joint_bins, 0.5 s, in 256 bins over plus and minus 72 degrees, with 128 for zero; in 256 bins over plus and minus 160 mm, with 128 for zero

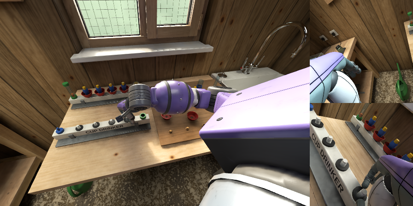R joints 63 55 -49 127 32 -82 59, 470 -188 51, 0 0 -100, 100 0 0, 13, tips 16 27 107, 17 65 108, 7 45 63, -10 43 56. L joints 128 89 -63 121 91 -92 32, 400 361 341, 0 0 -100, -100 0 0, 96, tips 15 12 123, 21 -106 124, 4 -106 125, -13 -107 122. Torso joints 429. Base. Head -44 44. Camera 146 -57 474, 52 -50 -70, -69 -72 0

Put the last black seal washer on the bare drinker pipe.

128 128 128 128 128 128 128 39 128 123 130 127 134 130 128 128 128 128 128 128 128 128 128 128 128 128 128 255 128 128 128 128 128 128 128 128 128 128 128 128 128 128 128 128 128 128
